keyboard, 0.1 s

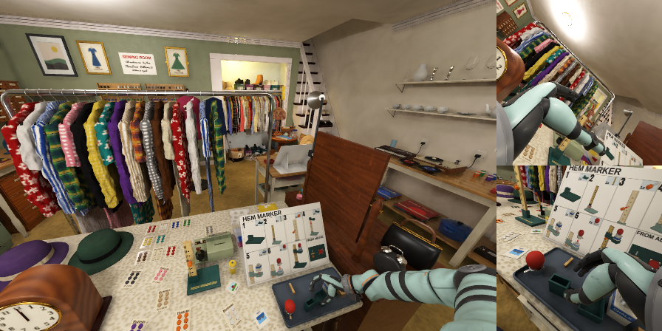R 271 712 375, -52 82 -24, -42 0 91, 35, tips 12 16 104, 20 63 105, 5 63 105. L -312 512 140, 78 -17 61, 63 30 -72, 81, tips 13 10 103, 18 -89 104, 3 -89 105. Base. Camera 778, 0 41 91, 100 -1 0

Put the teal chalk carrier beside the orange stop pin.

R> a3 f7 s1 x1 thumb 0 2 0
